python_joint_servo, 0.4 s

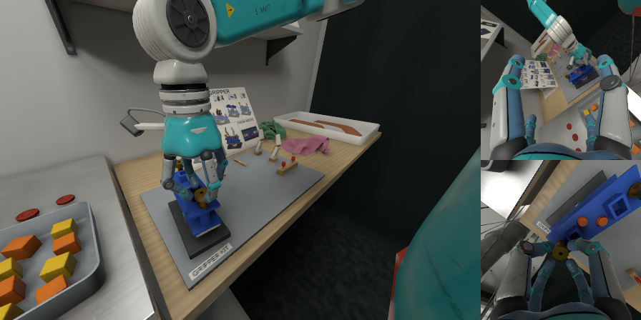R joints 86 51 -92 123 -94 72 1, 349 -156 1010, -1 -1 -100, -4 -100 1, 30, tips 0 -22 123, 22 0 123, 0 22 123, -22 0 123. L joints 52 42 -15 111 -75 77 -113, 419 93 1265, 1 -89 -46, -100 -1 0, 126, tips 0 73 123, 73 0 123, 0 -73 123, -73 0 123. Torso joints 557. Base. Head -42 28. Camera 144 -61 1179, 66 -59 -47, -67 -74 0
right.servo_j([1.510, 0.892, -1.604, 2.142, -1.642, 1.254, 0.020])
right.gripper.move(0.030)
right.move_thumb(0.000, -0.022, 0.123)
right.move_index(0.022, 0.000, 0.123)
right.move_middle(0.000, 0.022, 0.123)
right.move_ring(-0.022, 0.000, 0.123)
left.servo_j([0.902, 0.742, -0.270, 1.937, -1.309, 1.340, -1.981])
left.gripper.move(0.126)
left.move_thumb(0.000, 0.073, 0.123)
left.move_index(0.073, 0.000, 0.123)
left.move_middle(0.000, -0.073, 0.123)
left.move_ring(-0.073, 0.000, 0.123)
torso.move(0.557)
base.move(0.000, 0.000, 0.000)
head.move(-0.733, 0.487)

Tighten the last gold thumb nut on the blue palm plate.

right.servo_j([1.531, 0.894, -1.629, 2.141, -1.629, 1.231, -0.948])
right.move_thumb(0.000, -0.022, 0.122)
right.move_ring(-0.022, 0.000, 0.124)
